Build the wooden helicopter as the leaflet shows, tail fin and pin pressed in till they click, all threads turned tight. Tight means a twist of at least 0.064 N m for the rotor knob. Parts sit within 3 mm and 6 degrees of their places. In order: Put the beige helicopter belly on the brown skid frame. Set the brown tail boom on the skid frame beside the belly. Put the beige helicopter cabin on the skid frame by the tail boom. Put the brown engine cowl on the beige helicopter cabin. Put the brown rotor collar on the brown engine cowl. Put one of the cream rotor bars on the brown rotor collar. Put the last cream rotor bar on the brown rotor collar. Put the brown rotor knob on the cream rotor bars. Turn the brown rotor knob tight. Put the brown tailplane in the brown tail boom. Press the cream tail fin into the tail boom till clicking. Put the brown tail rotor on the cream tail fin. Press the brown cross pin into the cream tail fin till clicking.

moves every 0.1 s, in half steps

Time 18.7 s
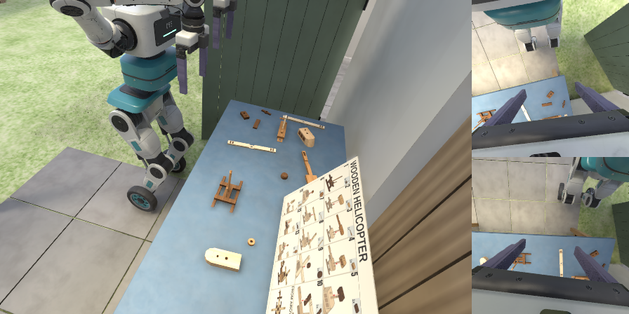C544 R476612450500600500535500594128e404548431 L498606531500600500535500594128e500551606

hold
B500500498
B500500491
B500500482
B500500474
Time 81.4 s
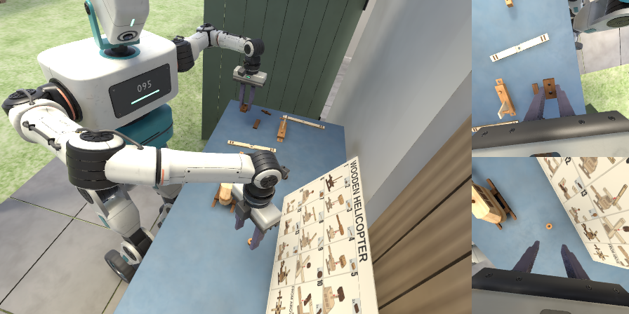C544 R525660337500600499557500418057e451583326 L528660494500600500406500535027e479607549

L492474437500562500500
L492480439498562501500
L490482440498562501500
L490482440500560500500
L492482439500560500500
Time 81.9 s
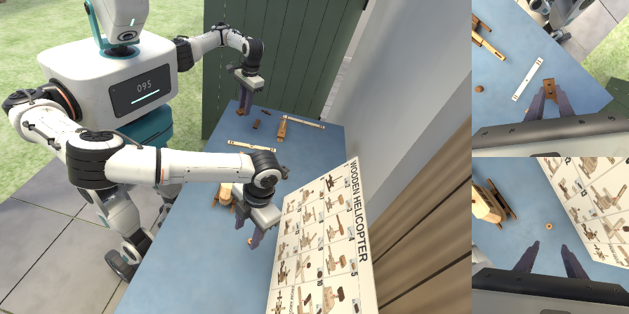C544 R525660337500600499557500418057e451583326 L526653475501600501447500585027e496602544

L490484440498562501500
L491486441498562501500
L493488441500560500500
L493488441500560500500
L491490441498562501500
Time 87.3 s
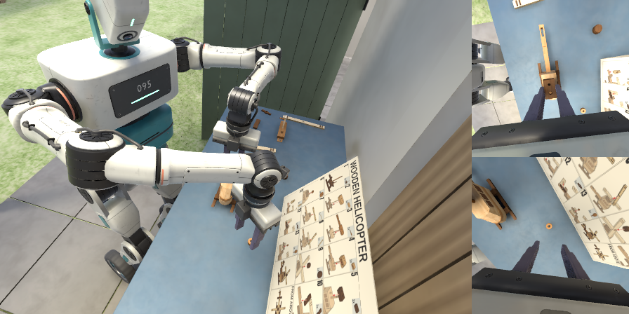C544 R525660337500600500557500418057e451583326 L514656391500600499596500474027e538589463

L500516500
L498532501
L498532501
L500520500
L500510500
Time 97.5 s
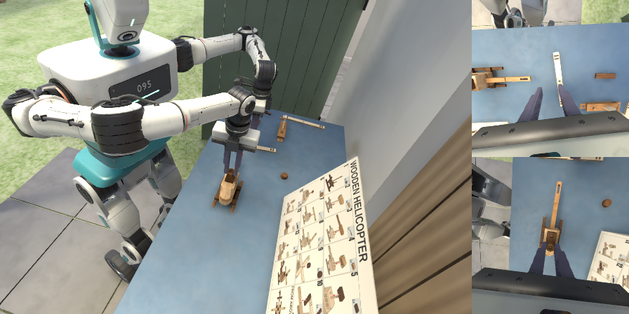C544 R513655391500600501597500475020e458576340 L535660448500600500516500599041e523595522

R499502503
R500500500
R503502497
R502502495
R501502497
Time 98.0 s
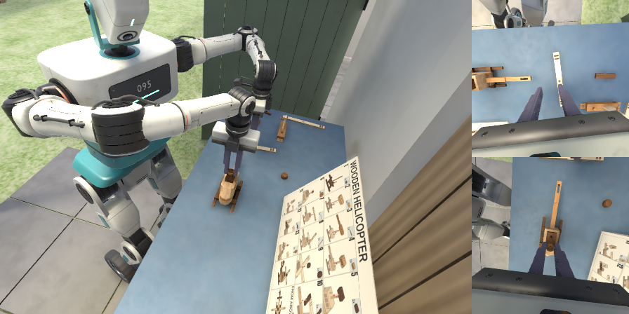C544 R513655391500600501597500475020e458576340 L535660448500600500516500599041e523595522

R500502500500500500500
hold
hold
hold
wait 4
R500510500500494500500
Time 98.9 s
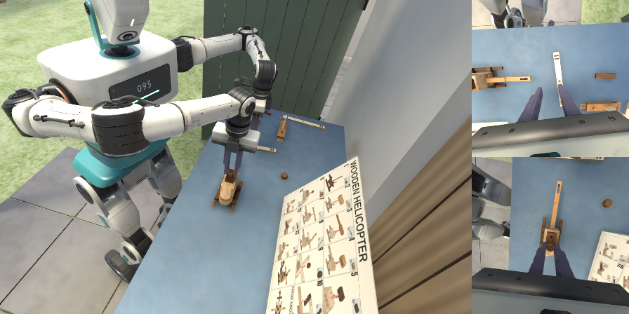C544 R513656391500600501597500475020e458576340 L535660448500600500516500599041e523595522

R500520500500490500500
R500520500
R500514500
hold
hold
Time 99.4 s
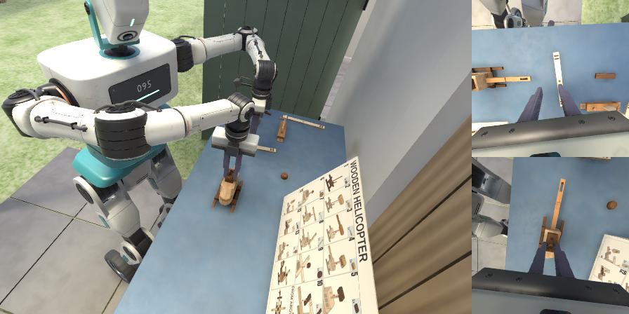C544 R513659391500600501598500479020e459578340 L535660448500600500516500599041e523595522

hold
R500502500500500500514
hold
hold
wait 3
R500496500 L501502504
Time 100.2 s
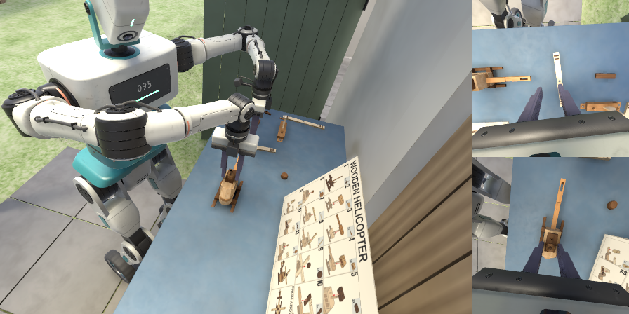C544 R513660391500600501598500479034e459578340 L535660448500600500516500599041e523595522

R500482500 L508510516
R500464500 L512524532
R494446496e489470498 L513546536
R486434490e480460492 L512562532
R468430478 L507552519
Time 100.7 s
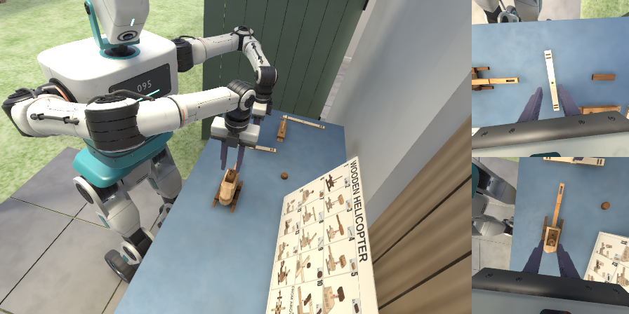C544 R512650390500600501598500479034e456572339 L537667454500600500516500599041e518598528

R451432465 L503534508
R438442455 L501516502
R432454448501500502500
R425464447
R422474444
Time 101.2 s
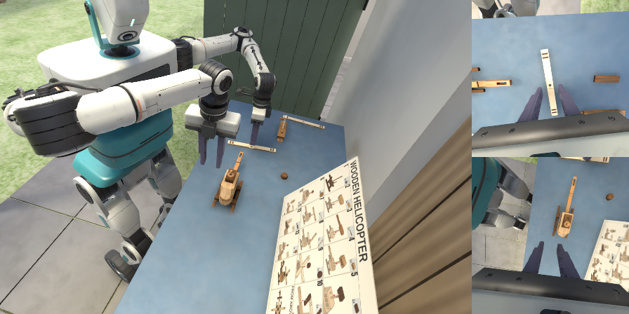C544 R497634379501600501598500479034e440564324 L538674456500600500516500599041e517599528

R421484442e424492445
R421490442e422496450
R424500445e421504453
R430508449
R447518462
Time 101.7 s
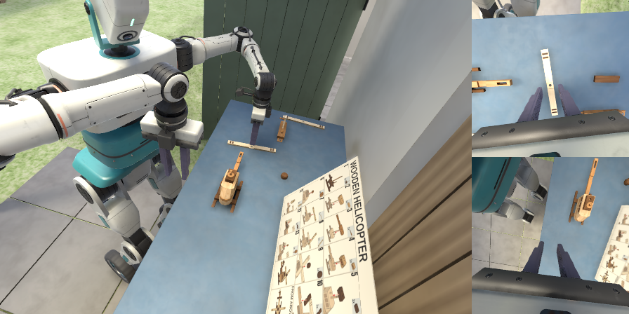C544 R474632362501600501598500479034e418564310 L538674456500600500516500599041e517599528

R468522478
R486514490
hold
hold
hold
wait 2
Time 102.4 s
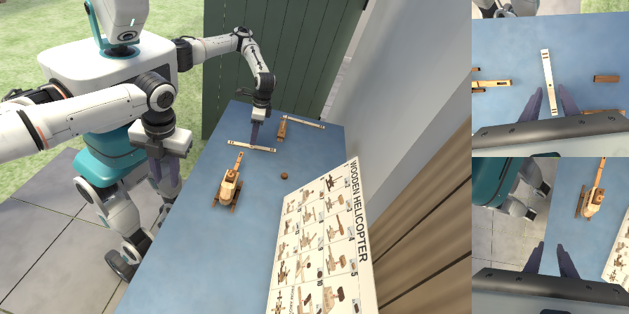C544 R469634359500600501598501479034e414567308 L538674456500600500516500599041e517599528

hold
L500516500
L499532498
L500534500
L500532500
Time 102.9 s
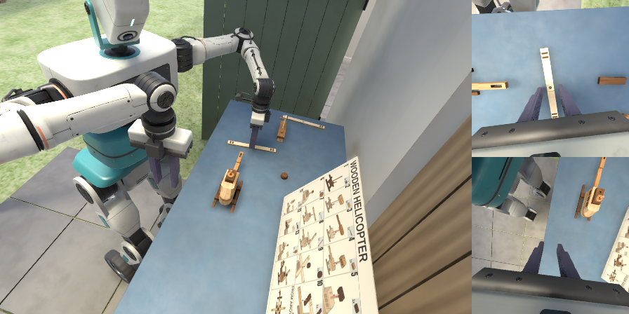C544 R469634359500600501598501479034e414567308 L538680456500600500516500599041e518600527

L500526500
L500520500
L500510500
hold
hold
L500500500501500502460
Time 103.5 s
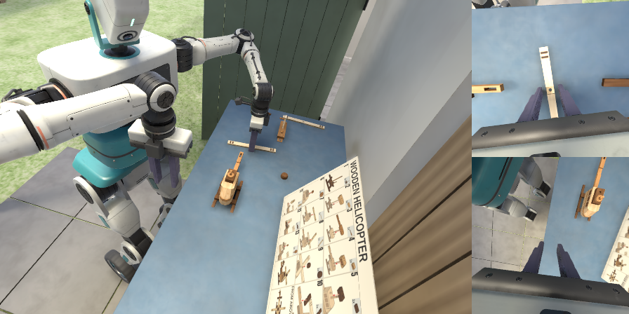C544 R469634359500600501598501479034e414567308 L538683456500600500516500599041e518600527

hold
hold
hold
hold
hold
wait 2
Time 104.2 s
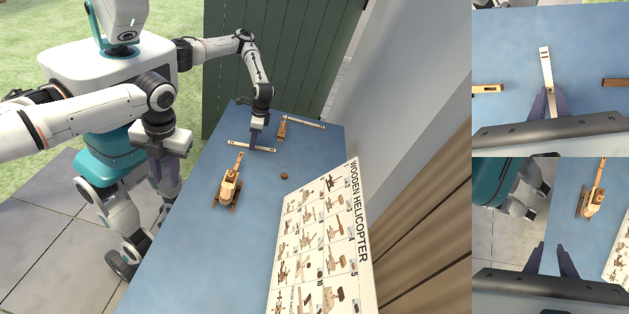C544 R469634359500600501598501479034e414567308 L538683456499600500516500599020e519600527

L499478498500506500500
L499452496500514500500
L494430483500526500500
Re500500500 L489418470500540500500e515478484
L483420455500552500500
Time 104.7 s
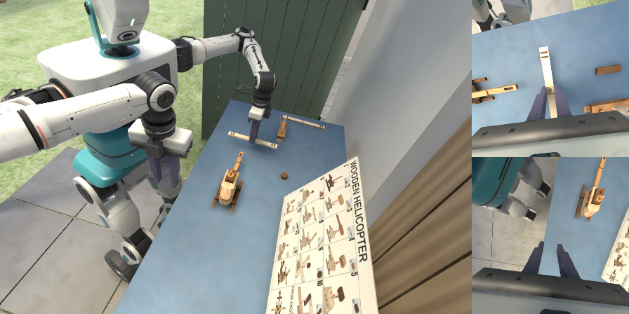C544 R469634359500600501598501479034e414567308 L537669452500600500535500594020e520598525

L478428442500556500500
L476442434501558502500
L475452432501558502500
L474460431500558500500
L474464429498558501500e531472429
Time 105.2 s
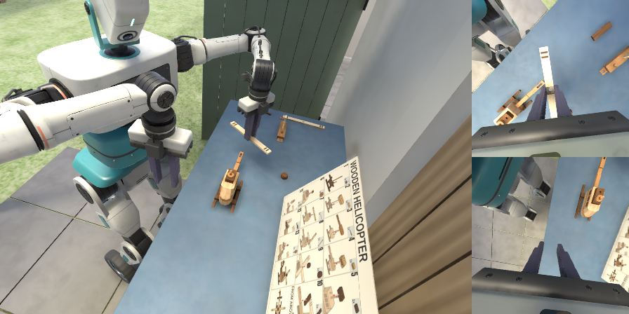C544 R469634359500600501598501479034e414567308 L530653434500600501580500561020e530591509

L472470425498556501500e528472426
L471476423500556500500e526478420
L473480421500558500500e522482415
L471482417498558501500e515484409
L467486412498556501500e510486407
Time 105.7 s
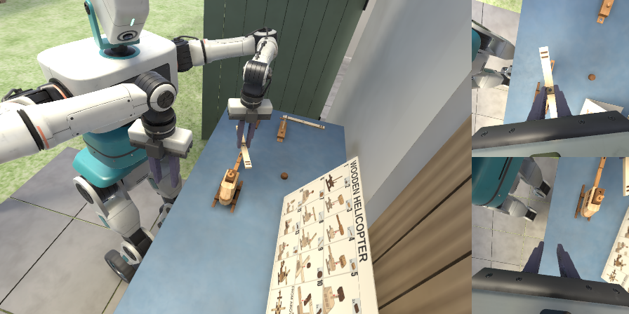C544 R469634359500600501598501479034e414566308 L522646413500600501600500509020e537585485

L466492408498552501500e504490402
L467504410498542501500
L471514421497530499500
L483522449497516499500
L492526479
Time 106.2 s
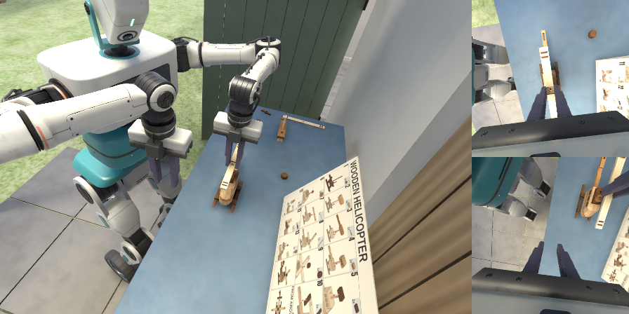C544 R469634359500600501598501479034e414567308 L514648391500600501597500474020e537585462

L499518496
L500506500
hold
hold
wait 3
L500506500
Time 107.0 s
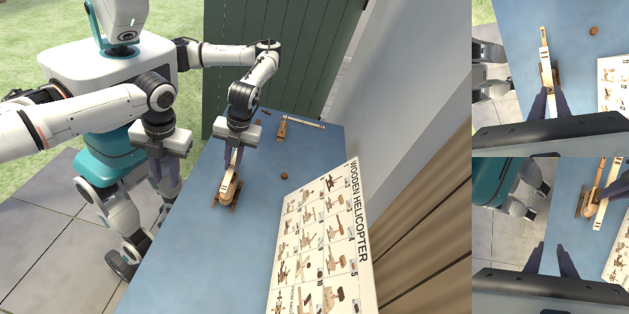C544 R469634359500600501598501479034e414567308 L514651390500600500597500474020e537586462

L500510500503500501500
L500512500
L500512500
L500512500
L502512499
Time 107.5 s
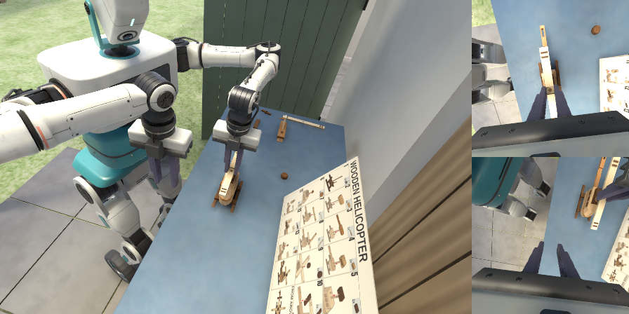C544 R469634359500600501598501479034e414567308 L514654390499600501597501474020e537587461

L500508500
L499504503
L497502503
L497502503
hold
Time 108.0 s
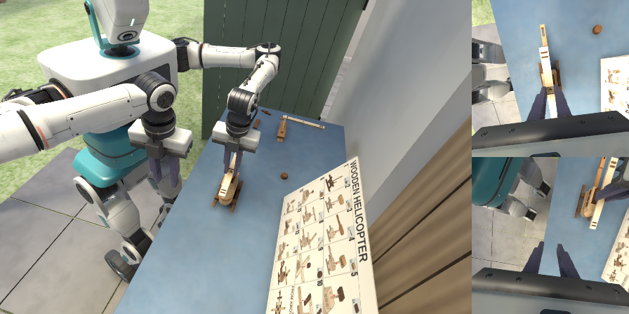C544 R469634359500600501598501479034e414567308 L513655391500600501597501474020e537588461

L502502499
hold
L501500497
L501500497
L500502500
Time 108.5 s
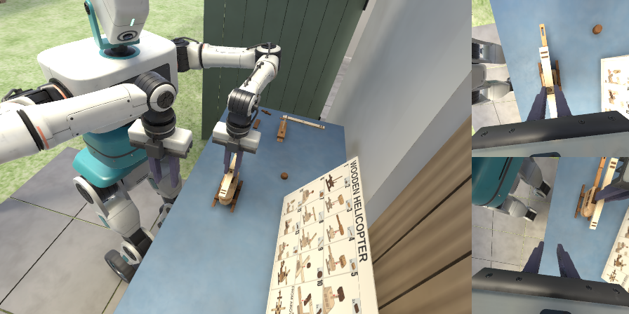C544 R469634359500600501598501479034e414567308 L513655391499600502597501474020e537588461

L500502500
hold
hold
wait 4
L500506500
L500510500
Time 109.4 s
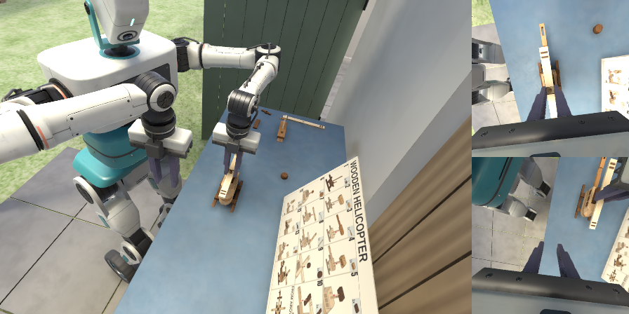C544 R469634359500600501598501479034e414567308 L513656391499600501597501474020e537589461

L501508502
hold
hold
L500502500
L500502500500502500514
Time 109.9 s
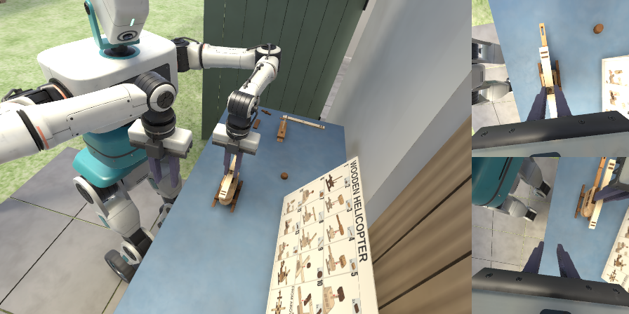C544 R469634359500600501598501479034e414567308 L514657391500600501597501474020e537589461

hold
hold
hold
L500496500
L501480502500498500500
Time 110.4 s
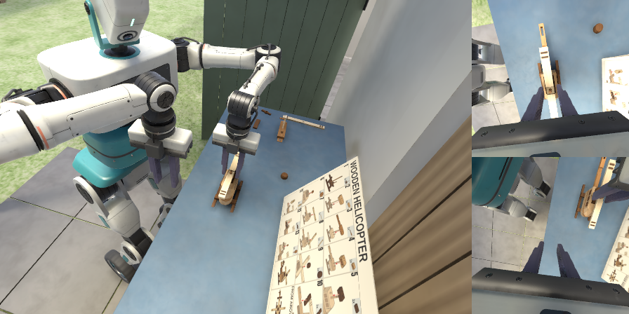C544 R469634359500600501598501479034e414567308 L513656391499600501596501474034e537589461

L505464509500496500500e499476515
L523462534500490500500
L542468561500482500500
L554478576500478500500
L558488583500476500500
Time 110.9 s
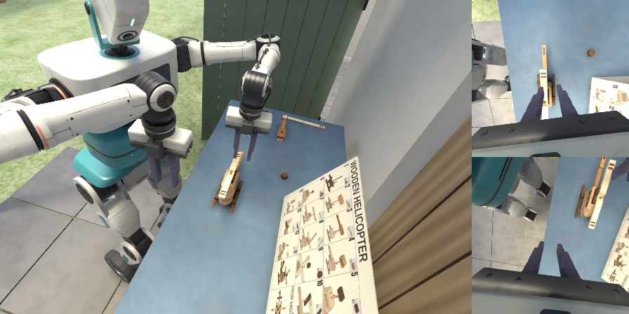C544 R469634359500600501598501479034e414567308 L523648405499600500599501488034e538586475

L561494584500472500500
L561496584500470500503e485504593
L559500585502468499500
L559504585502468499500
L561506584502466499500
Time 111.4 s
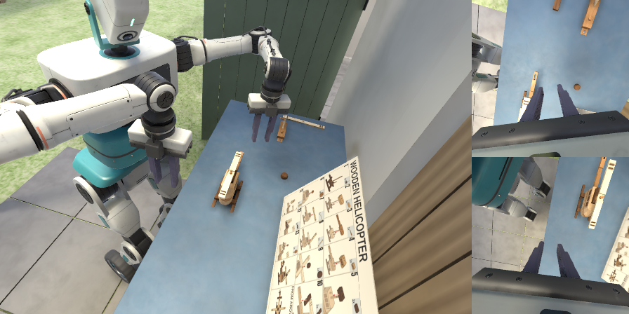C544 R469634359500600501598501479034e414567308 L540648428499600500598501518037e534589501

L561506584502466499500
L560508587502466499500
L559510585500464500500
L561510584500464500503
L561510584502464499500e471506543
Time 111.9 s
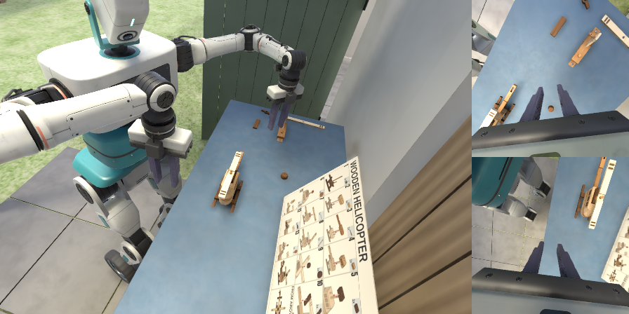C544 R469634359500600501598501479034e414567308 L557650452499600499586501550037e525593518

L559512585502464499500e475504535
L560514582501464497504
L560516582501464497500
L560518582501464497500
L560518582502466499500
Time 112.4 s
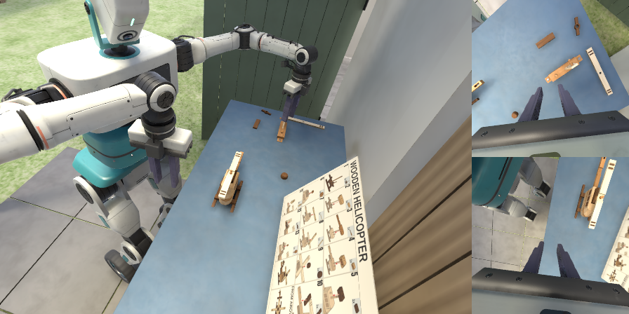C544 R469634359500600501598501479034e414567308 L574655475500600500564501577041e519596526

L559520585502468499500
L558524583501470497500
L558526583501472497500
L560530580501474497500
L558534577502476499500
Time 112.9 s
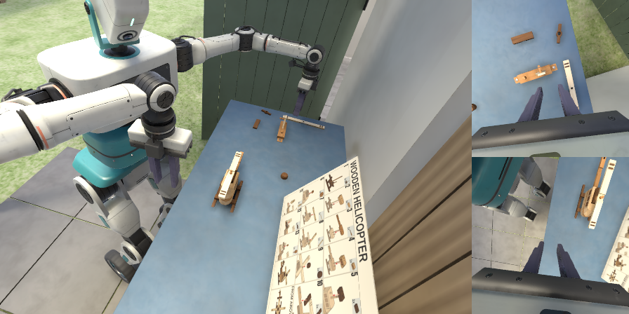C544 R469634359500600501598500479034e414567308 L590662499500600500540500592041e520597526

Re500500500 L554542572502480499500e519500476
L547548564501486497500e524500472
L533544543
L518536521
L509520507
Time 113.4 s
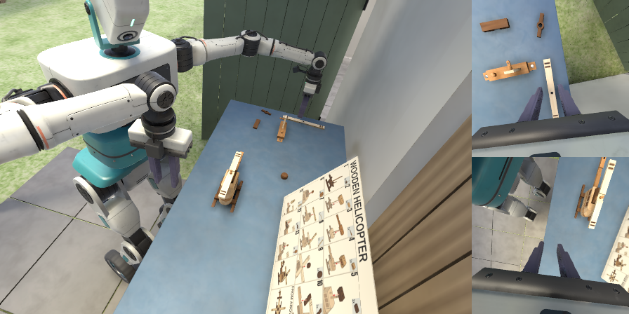C544 R469634359500600501598501479034e414567308 L599673511500600500532500595041e525599519

hold
hold
L499500498500498500500
hold
hold
L500500500
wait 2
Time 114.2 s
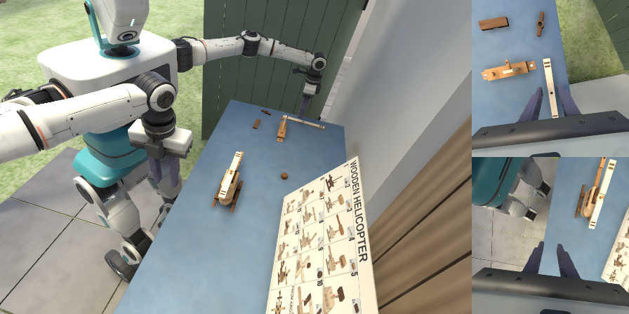C544 R469634359500600501598501479034e414567308 L599673511500600500532500595041e525599519

L498516501
L498532501
L499536503
L501532502
L500528500
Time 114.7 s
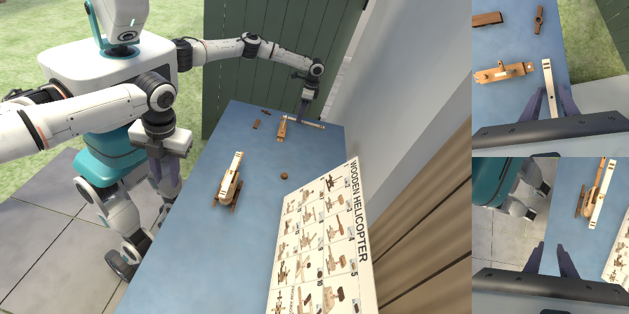C544 R469634359500600501598501479034e414567308 L599681511500600500532500595041e525601518

L500522500
hold
L500502500
L500500500500502500460
hold
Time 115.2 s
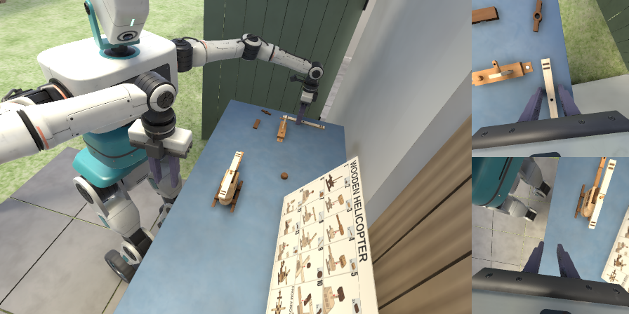C544 R469634359500600501598501479034e414567308 L599684512500600500532500595041e526602518

hold
hold
hold
hold
hold
hold
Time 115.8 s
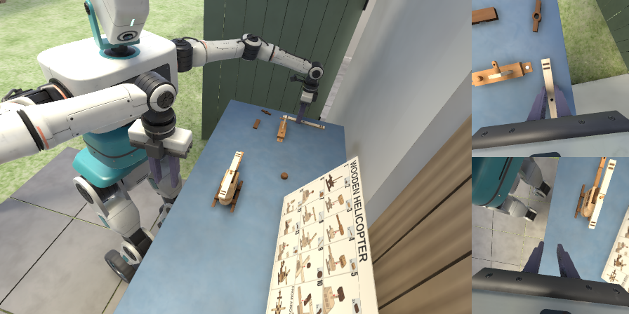C544 R469634359500600501598501479034e414567308 L599684512500600500533500595019e526602518

L497476497500506500500
L495450491500514500500
L482432475500528500500
L469426452498540501500
L457432437500550500500
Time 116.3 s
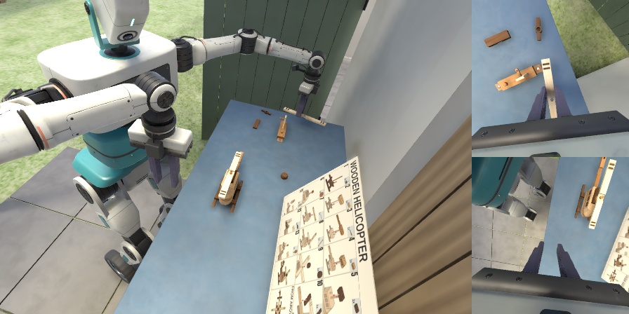C544 R469634359500600501598501479034e414567308 L595670505501600500551500586019e522598523

L451444426501556502500
L447454421499558503500
L447462420499560503500
L447468421499562503500
L450474423499562503500
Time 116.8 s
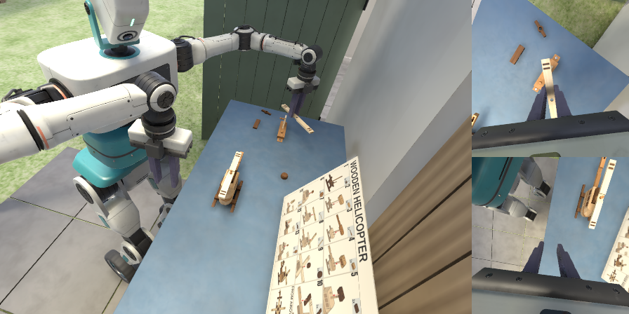C544 R469634359500600501598501479034e414567308 L581657484501600501589499545019e519597526

Re500500500 L453478424499560503500e507488491
L451480426501560502500
L451480426498562501500
L452484428498562501500
L454484428498560501500
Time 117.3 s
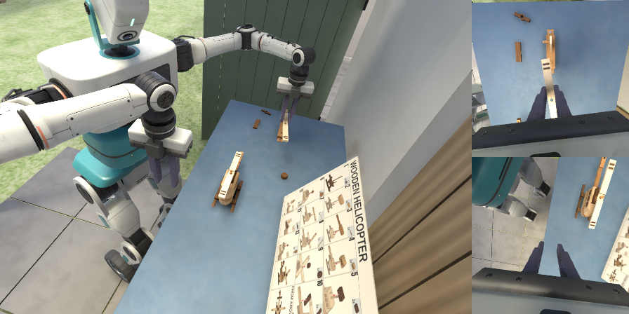C544 R469634359500600501598501479034e414567308 L566651462501600500598499481019e522595523

L454486428501560502500
L454488428501560502500
L452488428498560501500e521482464
L451490426498562501500e522484462
R500500500 L451488426500562500500e526490454
